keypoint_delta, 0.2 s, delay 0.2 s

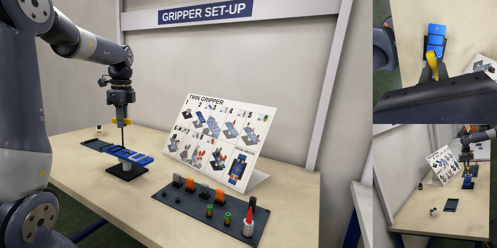R -215 194 693, 0 100 0, 15 0 99, 15. Base. Camera 373, 1 26 97, 100 -5 0

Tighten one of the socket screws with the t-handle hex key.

R499502500516499518485499483
